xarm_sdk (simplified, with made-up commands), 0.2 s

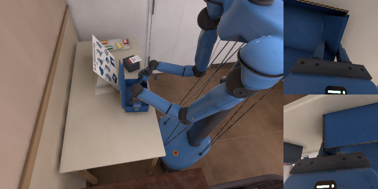R 444 -266 35, 52 2 -86, -3 100 0, 13. L 454 -28 51, 1 -11 -99, -4 99 -11, 40. Base. Camera 455 564 1002, -3 -59 -80, -100 2 3
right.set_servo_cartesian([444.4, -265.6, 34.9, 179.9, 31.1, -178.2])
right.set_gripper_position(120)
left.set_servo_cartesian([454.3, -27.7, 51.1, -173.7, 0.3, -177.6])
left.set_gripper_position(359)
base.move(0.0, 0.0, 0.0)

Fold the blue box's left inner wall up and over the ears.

right.set_servo_cartesian([444.4, -265.6, 35.1, 179.8, 31.1, -178.2])
right.set_gripper_position(37)
left.set_servo_cartesian([450.7, -25.4, 37.9, -179.5, 6.2, -177.9])
left.set_gripper_position(322)
